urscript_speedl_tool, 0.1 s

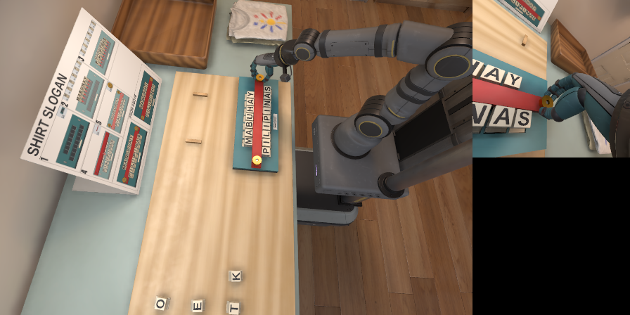R 128 678 571, 0 100 -1, -84 1 54, 20, tips 13 23 104, 20 56 106, 5 56 105. Base. Camera 739, 6 93 37, 100 -7 0

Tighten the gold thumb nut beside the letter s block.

speedl(in_tool([0.004, -0.001, -0.001, 0.04, 0.01, 1.27]), a=5)
rq_move(236)
set_thumb([0.000, 0.000, 0.000])
set_index([0.000, 0.000, 0.000])
set_middle([0.002, -0.009, 0.002])
set_base([0.000, 0.000, 0.00])
